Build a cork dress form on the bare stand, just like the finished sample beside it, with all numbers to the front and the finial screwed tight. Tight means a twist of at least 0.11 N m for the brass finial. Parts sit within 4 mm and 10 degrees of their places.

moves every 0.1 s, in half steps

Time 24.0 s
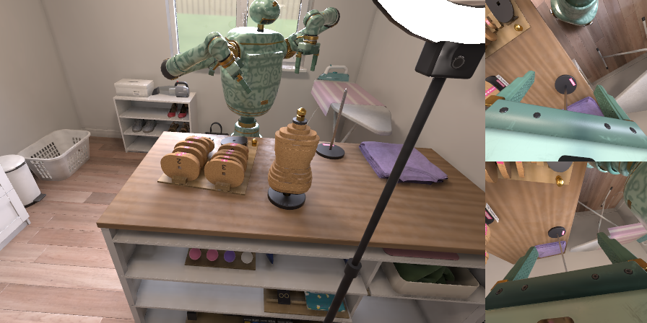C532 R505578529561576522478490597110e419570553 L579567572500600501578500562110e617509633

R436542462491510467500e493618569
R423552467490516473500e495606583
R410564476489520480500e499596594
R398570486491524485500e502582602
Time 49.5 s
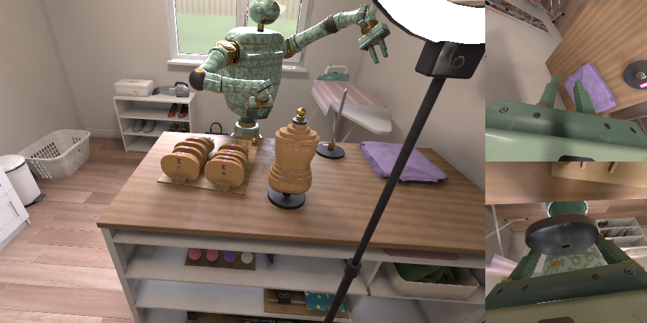C532 R526621564498579561401505490100e455571529 L644541524523570432460570559030e622515632

R563452498503538497500
R563450496503538499500
R562452493503538499500
R562452495503538499500
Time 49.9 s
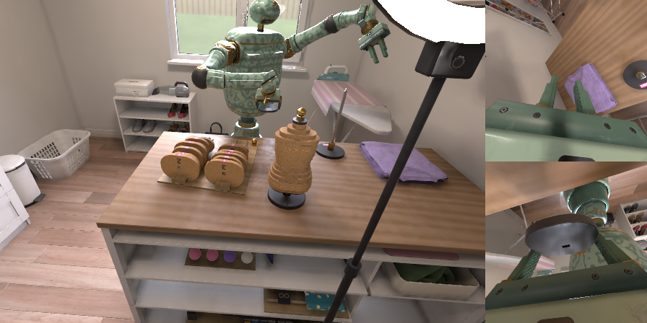C532 R540611563516578560402506518100e458568528 L644541524523570432460570559030e621515632

R562452495503538499500
R562452493503540499500
R562452493503540497500
R561450493502538496500
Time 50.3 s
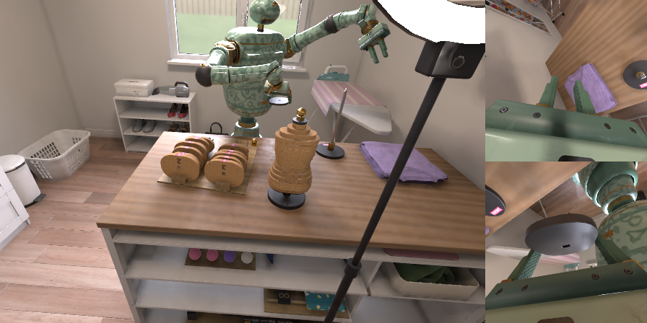C532 R553601562533577555411506546100e463565526 L644541524523570432460570559030e621515632

R561452493501538498500
R561452493503540499500
R561452493503538499500
R561452491503538499500
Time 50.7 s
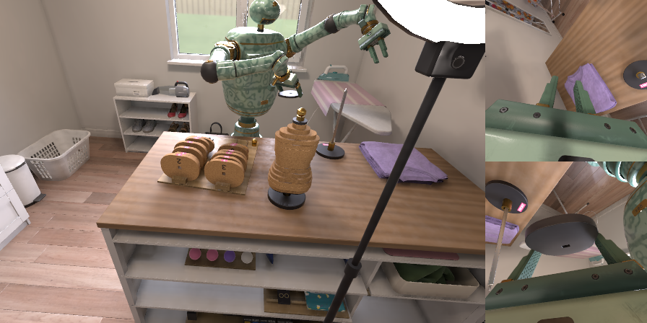C532 R566591560548576545428505569100e469560525 L644541524523570432460570559030e621515632

R562454489503540499500
R563454487502540496500
R567454484502538496500
R571456480503538499500
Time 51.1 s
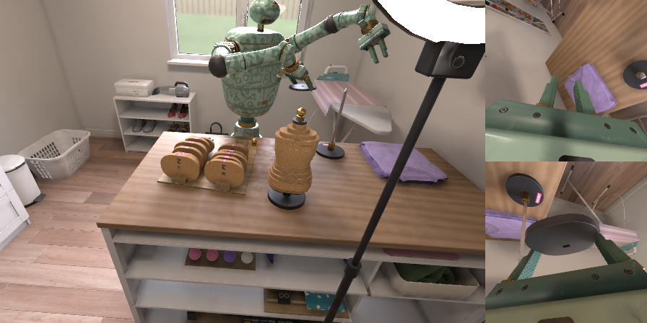C532 R580581557560574531450504587100e478554524 L644541524523570432460570559030e621515632

R573460476503540499500
R579462472501540498500
R583464468501540498500
R589468459503540499500
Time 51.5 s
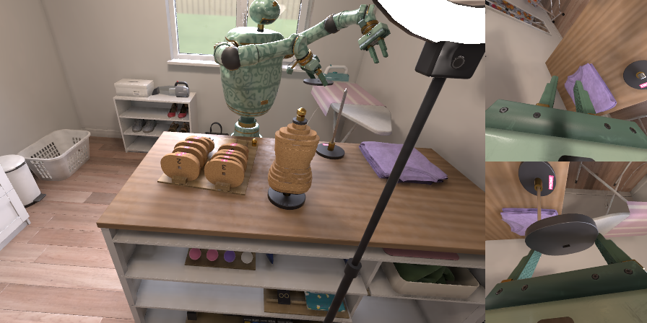C532 R597573552566574514477502597100e492546526 L644541524523570432460570559030e621515632

R594472453503538499500
R597480447501534498500
R593490446501530498500
R574508455498524499500
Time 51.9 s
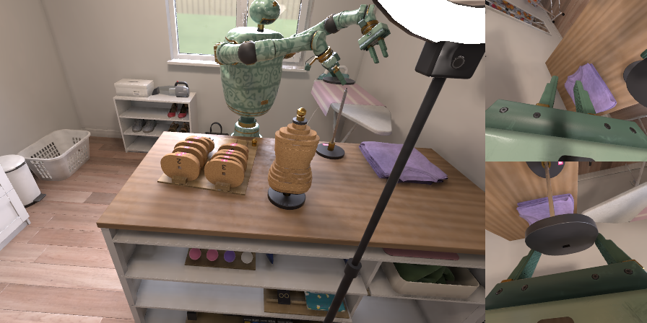C532 R617569541568573499502499600100e509542532 L645541524523570432460570559030e621515632

R547522469498516499500
R523518484
R505508494
L497498501
